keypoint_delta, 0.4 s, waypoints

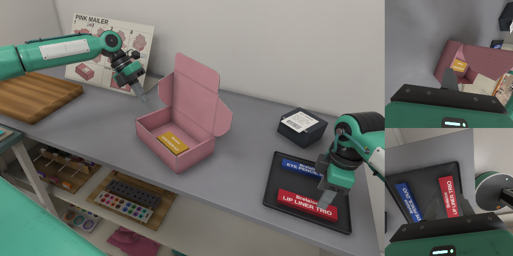R 353 506 397, 0 100 -1, -39 -1 -92, 51. L -148 460 751, 52 81 -28, 68 -59 -43, 0. Base. Camera 1423, 3 61 79, 100 -4 0

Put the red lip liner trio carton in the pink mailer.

R497547501500501501500501501 L500500500502497499496503502
